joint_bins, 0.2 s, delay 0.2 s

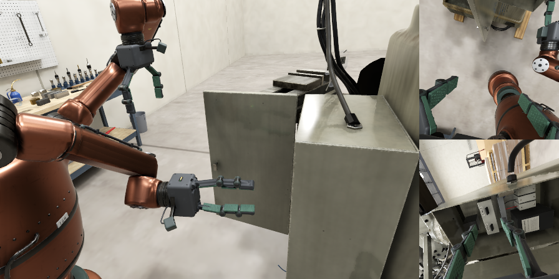R joints 136 8 -118 90 -149 73 46, 729 187 1044, 98 21 0, 0 0 -100, 60. L joints 160 99 -113 104 -55 115 -143, 370 352 1203, 0 0 -100, 0 -100 0, 138. Torso joints 277. Camera 860 -261 1431, -38 81 -44, 92 38 -9

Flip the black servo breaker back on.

128 128 128 128 128 128 128 112 128 128 128 128 128 128 128 255 128
